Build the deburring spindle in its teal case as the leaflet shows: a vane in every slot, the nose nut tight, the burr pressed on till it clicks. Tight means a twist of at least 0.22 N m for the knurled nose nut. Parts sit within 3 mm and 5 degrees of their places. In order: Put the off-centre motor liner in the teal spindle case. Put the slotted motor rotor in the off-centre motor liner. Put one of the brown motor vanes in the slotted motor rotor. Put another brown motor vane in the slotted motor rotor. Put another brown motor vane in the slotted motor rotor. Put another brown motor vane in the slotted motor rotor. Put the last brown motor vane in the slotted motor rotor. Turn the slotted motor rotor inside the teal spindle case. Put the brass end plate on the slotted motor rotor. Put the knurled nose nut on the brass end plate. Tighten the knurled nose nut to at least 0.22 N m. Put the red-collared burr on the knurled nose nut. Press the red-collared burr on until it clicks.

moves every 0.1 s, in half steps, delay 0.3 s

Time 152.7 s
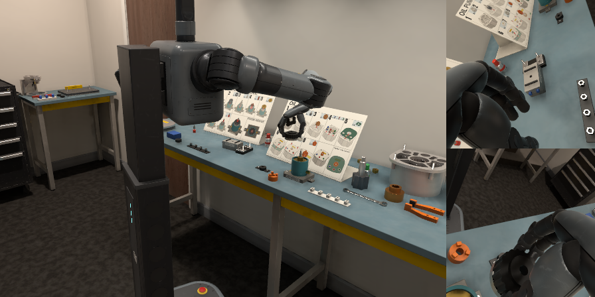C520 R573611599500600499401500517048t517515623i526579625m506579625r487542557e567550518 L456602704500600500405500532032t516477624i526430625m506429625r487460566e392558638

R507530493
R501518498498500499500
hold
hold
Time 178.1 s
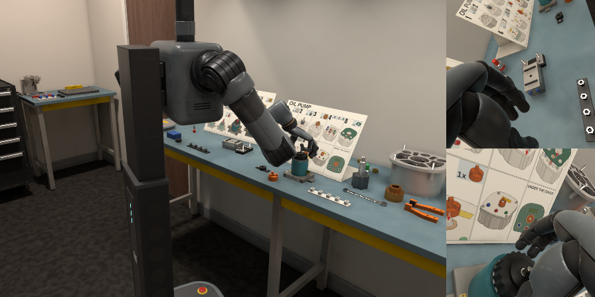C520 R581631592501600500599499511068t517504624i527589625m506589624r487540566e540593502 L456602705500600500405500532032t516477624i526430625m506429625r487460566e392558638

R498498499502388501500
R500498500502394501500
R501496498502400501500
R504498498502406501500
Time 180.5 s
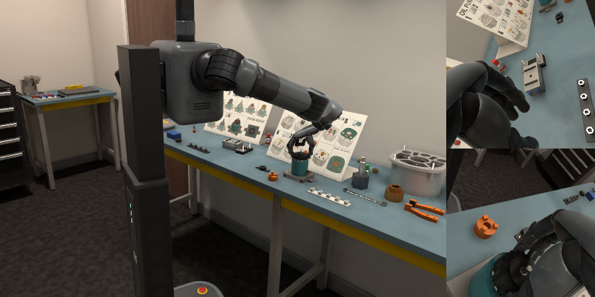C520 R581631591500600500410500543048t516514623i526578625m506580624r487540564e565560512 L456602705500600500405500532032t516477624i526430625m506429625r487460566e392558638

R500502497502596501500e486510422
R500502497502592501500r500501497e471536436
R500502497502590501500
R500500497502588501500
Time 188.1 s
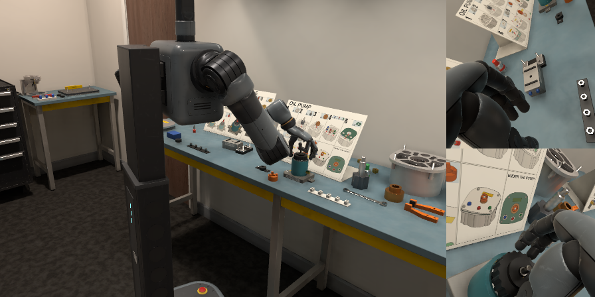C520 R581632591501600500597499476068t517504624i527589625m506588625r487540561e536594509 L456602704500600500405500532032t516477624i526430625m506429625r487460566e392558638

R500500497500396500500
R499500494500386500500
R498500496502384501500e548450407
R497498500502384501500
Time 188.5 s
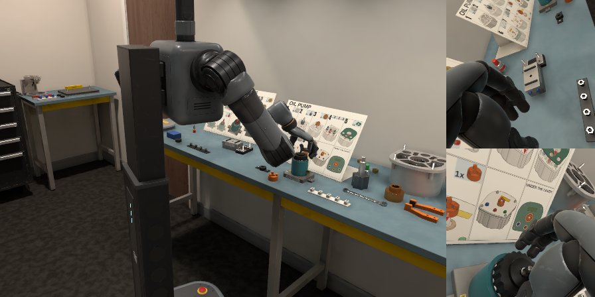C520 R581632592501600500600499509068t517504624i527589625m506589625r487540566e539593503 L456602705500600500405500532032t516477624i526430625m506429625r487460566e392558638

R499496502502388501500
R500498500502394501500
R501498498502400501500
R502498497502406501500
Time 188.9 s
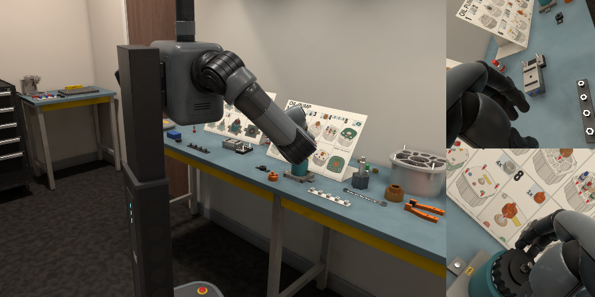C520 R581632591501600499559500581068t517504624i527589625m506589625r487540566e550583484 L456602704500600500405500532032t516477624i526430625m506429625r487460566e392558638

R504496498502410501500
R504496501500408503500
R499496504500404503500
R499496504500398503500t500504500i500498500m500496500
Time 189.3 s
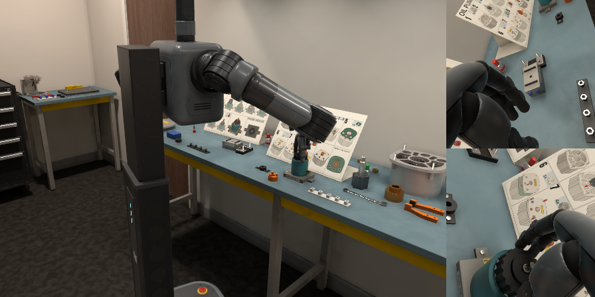C520 R581632591501600500490500600068t517504624i527589625m506589625r487540566e561567482 L456602704500600500405500532032t516477624i526430625m506429625r487460566e392558638

R499498502500392500500i500497500
R499496502500386500500t500505500m500495500
R499498502499384502500t500505500i500497500m500495500
R499498502499402502500i500497500m500499500
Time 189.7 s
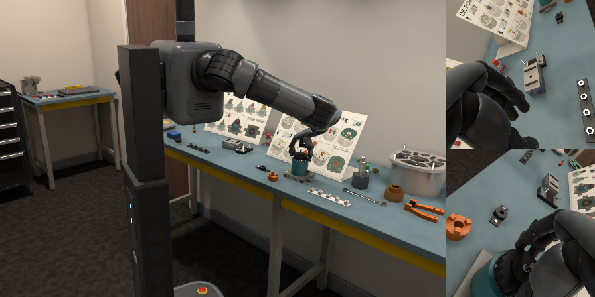C520 R581632591500600500427500568065t517506624i527588625m506587625r487540566e566562496 L456602704500600500405500532032t516477624i526430625m506429625r487460566e392558638

R499496502497446500500t500504500i500497500m500501500
R500496500497482500500t500504500i500496500
Rt500504500
R500500497t499499500i500496500
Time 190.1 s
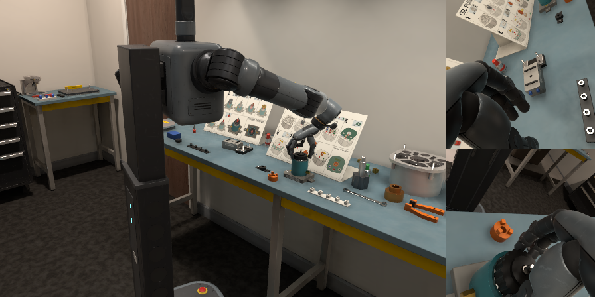C520 R581631591499600501400499501056t517511624i527584625m506583625r487540566e562559521 L456602705500600500405500532032t516477624i526430625m506429625r487460566e392558638

Ri500495500
R499500502498504499500t500498500i500495500
R499500502500536500500t500503500i500499500m500498500
R500500500501576498500t501515499i500494499m500493499r500500499e524512409
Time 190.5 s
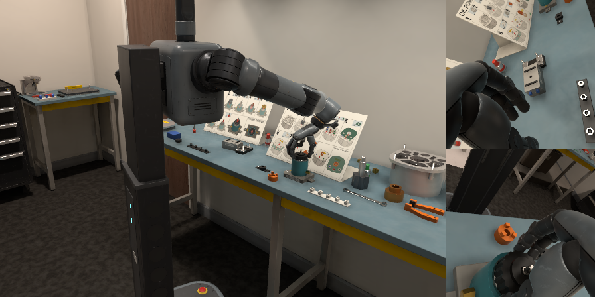C520 R581631591499600500400499498053t517513624i527580625m506585625r487540566e561559525 L456602704500600500405500532032t516477624i526430625m506429625r487460566e392558638

R502500497500600500500t502527495i499487497m500487497r500500497
R500500497502606501500t503533492i499481496m500485496
R498500499502608501500r500500497e503508383
R500500500500608500500t504532491i498478496m500484496r500500497
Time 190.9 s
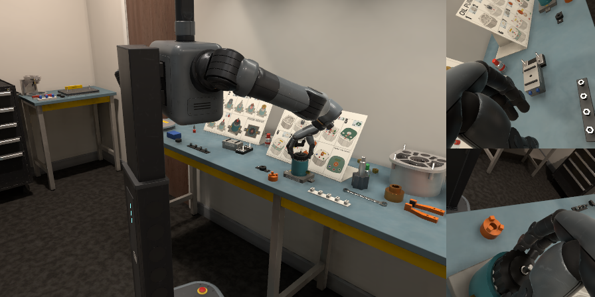C520 R581631591500600499406501534049t516515624i527580625m506581624r487540566e564560516 L456602705500600500405500532032t516477624i526430625m506429625r487460566e392558638

R500502500502602501500
R500502500503594500500t504532491r500500497e474530428
R500500500503572500500
R500500500503538500500t504533491r500501497
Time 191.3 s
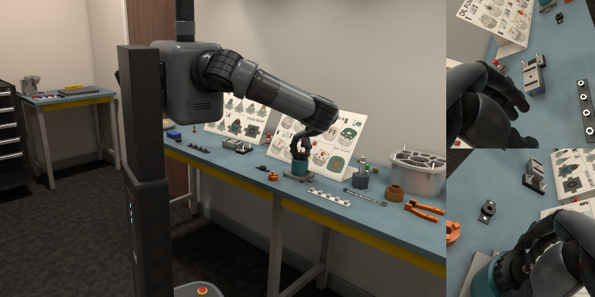C520 R581632591500600499458501591047t516517623i527580625m506580624r487540562e565562492 L456602704500600500405500532032t516477624i526430625m506429625r487460566e392558638

R502500501
hold
Rr500501499
R503498500500510500500
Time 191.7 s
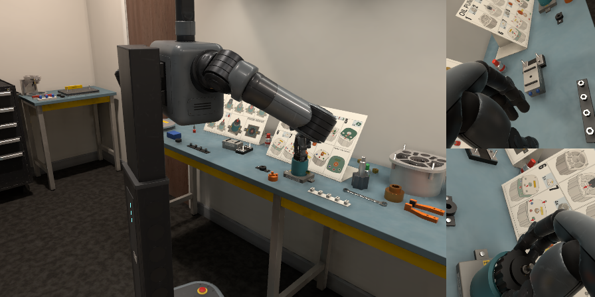C520 R581632591500600500499500600046t516516623i526579625m506580624r487541558e561567482 L456602704500600500405500532032t516477624i526430625m506429625r487460566e392558638

R503498500500528500500
R502500501503542500500
R502498501503546500500
R503498500500546500500
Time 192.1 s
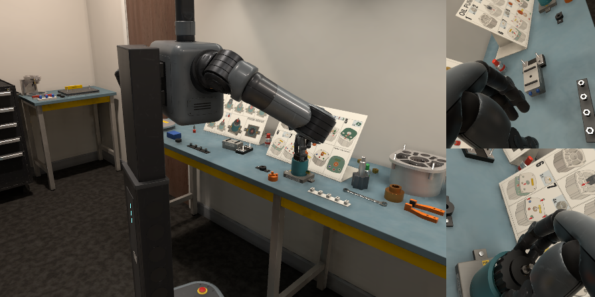C520 R581632591500600500504500600046t516516623i526579625m506579624r487542557e561567482 L456602704500600500405500532032t516477624i526430625m506429625r487460566e392558638

R503500500500546500500
R503498500501548498500
R504498498501548498500
R506498499500548500500t508533491r500501499
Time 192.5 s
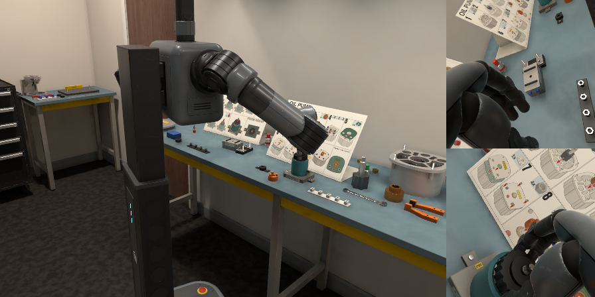C520 R580632591500600500537500593046t515516623i526579625m506579624r487542557e556575480 L456602704500600500405500532032t516477624i526430625m506429625r487460566e392558638

R507498497500550500500
R505498496500544497500
R507498493500532497500t511534491i498481496
R502500497502490501500
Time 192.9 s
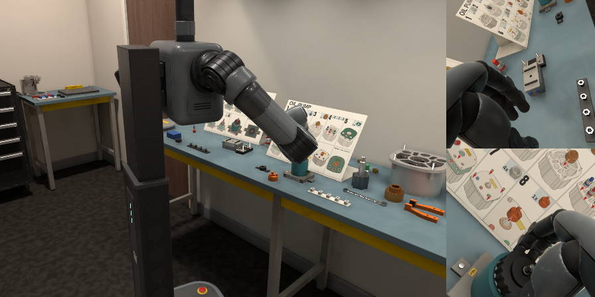C520 R580632592499600501565500576046t513516623i526578625m506580624r486543557e550582483 L456602705500600500405500532032t516477624i526430625m506429625r487460566e392558638

hold
hold
hold
R502500497498504499500
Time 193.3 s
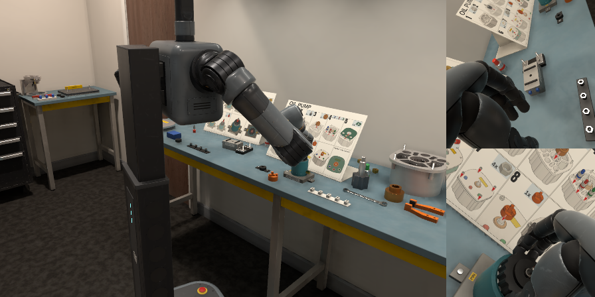C520 R580632592499600501570499572046t514516623i526577625m506580624r486543556e548585485 L455602705500600500405500532032t516477624i526430625m506429625r487460566e391558638

R501500498498506499500 L498500499
R501500498497516498500t510534490 L499498497
R501500498497520498500
R502500497
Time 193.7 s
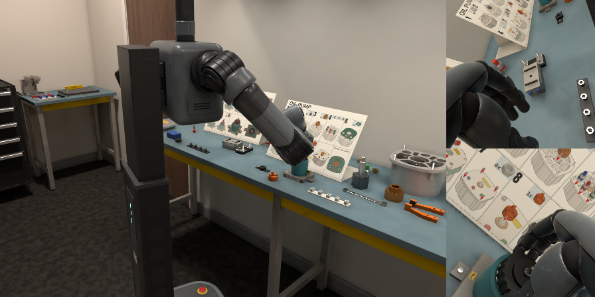C520 R580632592499600501570500572046t514516623i526577625m506580624r486543556e548585484 L456602705500600500405500532032t516477624i526430625m506429625r487460566e392558638

Rt513534490
hold
hold
R501500498500500500500
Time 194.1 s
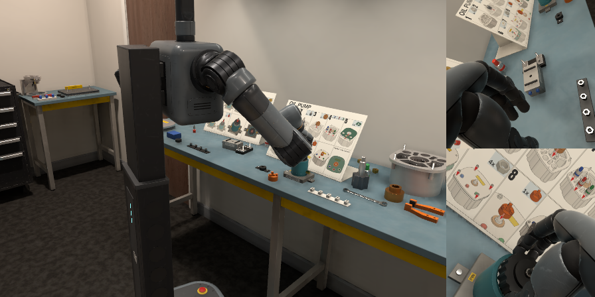C520 R579632593500600500575500567046t513516623i526576625m506580624r486543556e547586486 L456602705500600500405500532032t516477624i526430625m506429625r487460566e392558638

hold
hold
Rt513535490m499484496
R500500500500500500500
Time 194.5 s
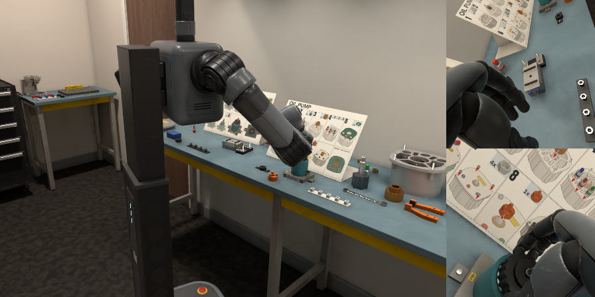C520 R579632593500600500573500568046t514516623i526576625m506580624r486543556e548586486 L456602704500600500405500532032t516477624i526430625m506429625r487460566e392558638

hold
hold
hold
R501500498500510500500t509528493i498486497m499487497
R502500497500514500500t504511499i499495499m500495499
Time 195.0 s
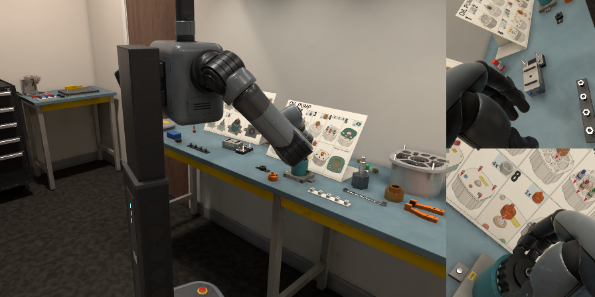C520 R579632592500600500572500570046t516516623i526576625m506580624r486543556e548586486 L456602704500600500405500532032t516477624i526430625m506429625r487460566e392558638

R503500495t500499500i500501500m500501500
Rt500499500i500501500
R503500495t500499500i500502500m500501500
Rt500499500i500502500m500502500
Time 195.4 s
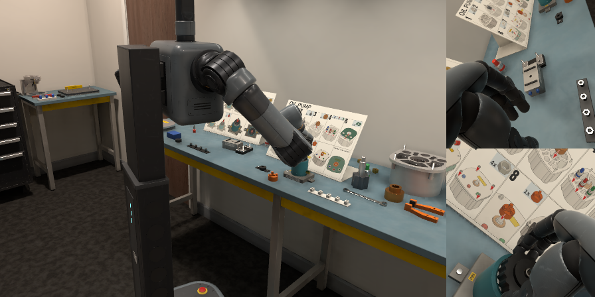C520 R579632593500600500574500567047t516515623i526577625m506581624r486543556e547586486 L456602705500600500405500532032t516477624i526430625m506429625r487460566e392558638

Rt500495500i500504500m500505500r500500501
Rt501489500i501510500m500510500r500499505
Ri501511500m500510500r500497507
Rt500494500i501507500m500505500r500498507
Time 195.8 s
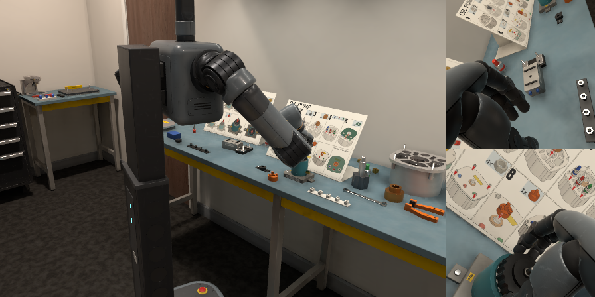C520 R580632592500600500576500566052t516513623i527580625m506583624r486543556e547586486 L456602704500600500405500532032t516477624i526430625m506429625r487460566e392558638

R500498500t500499500i500501500m500499500r500499505 L499498502
R500486500r500500503 L500490507500496500500
R500470500t500501500r500500502 L501484520500490500500
R499444497 L500486546499482497500
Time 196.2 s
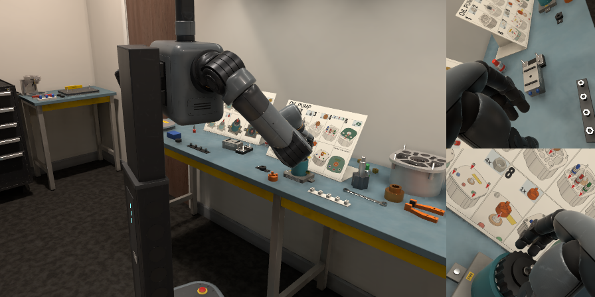C520 R580632592500600500576500565073t517503624i528591625m506593624r487540563e547587486 L456602704500600500405500532032t516477624i526430625m506429625r487460566e392558638

R500424493498498499500 L500490573500470497500
R501414484497494500500 L500496598501456496500
R503414471499492502500e523468474 L500500612502444494500
R503422453500490500500e516466455 L498506611502438494500
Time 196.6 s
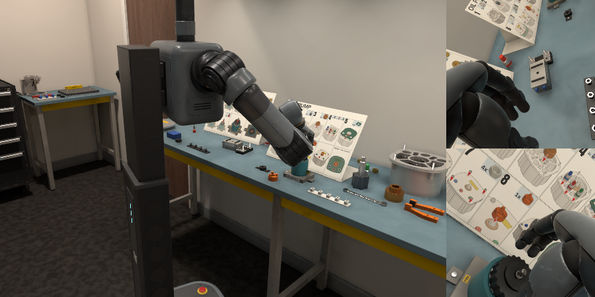C520 R580625592500600500576500565071t517503624i527590625m506591624r487540566e548585486 L456600709501600500403501525032t516477624i526430625m506429625r487460566e393558640

R504432435500488500500 L498514601502436494500
R503444415499486502500 L498530584503438495500
R506452400499486502500 L499548572506442495500e514514505
R508464386500484500500 L499570560506442495500
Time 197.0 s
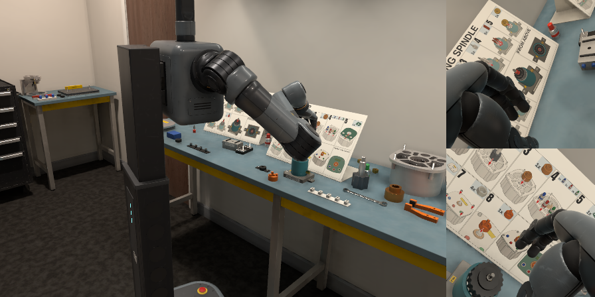C520 R580607586501600500572500569071t517503624i527590625m506590624r487540566e553579481 L455600732505600500401505487032t516477624i526430625m506429625r487460566e401557648

R507476378500480500500 L498586548506440495500
R506486375499480502500 L499598533507444497500
R509494372499480502500 L500602522507450497500
R508498374499480502500 L502588511507462497500
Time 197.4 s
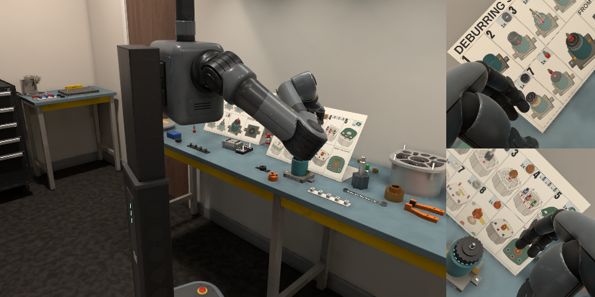C520 R582597565501600500564499577071t517503624i527590625m506590624r487540566e549571460 L455610748508600504416509446032t516477624i526430625m506429625r487460566e405560650

R508500374499480502500e409434424 L502572504506476499500
R507500374500482500500e404468445 L503552500506488499500
R509502372498482499500e404504463 L501538498503494500500
R510502373497484500500e415518475 L501520498
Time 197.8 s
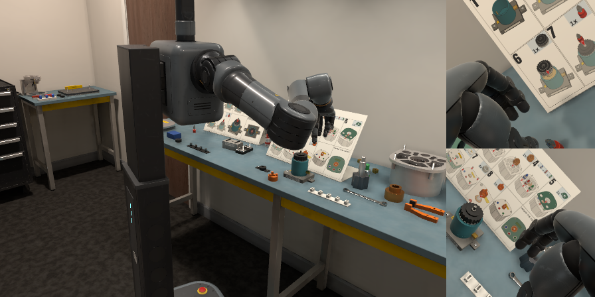C520 R583594538501600500552500585071t517503624i527590625m506590624r487540566e533554436 L455630754508599509441512420032t516477624i526430625m506429625r487460566e408569648

R512506374499486502500
R509520389499490502500
R507532412499492502500
R505538447
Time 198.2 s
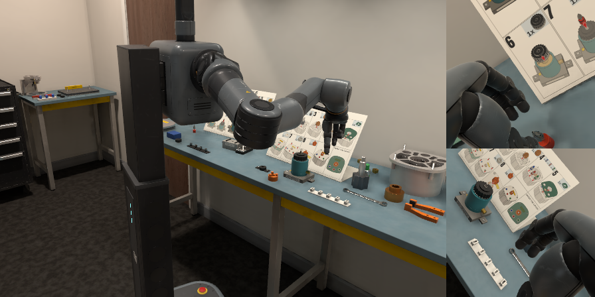C520 R585594512501600500540499592071t517503624i527590625m506590624r487540566e513552427 L455638754508599511446514417032t516477624i526430625m506429625r487460566e411573646

R502534480
R501520496
hold
R500502500
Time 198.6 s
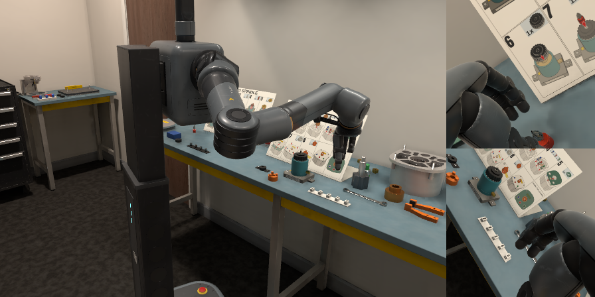C520 R586600494501600501534499594071t517503624i527590625m506590624r487540566e503557426 L455638754507599512446514417032t516477624i526430625m506429625r487460566e411573646

hold
L500502500
L499510502500502500500
L499522504
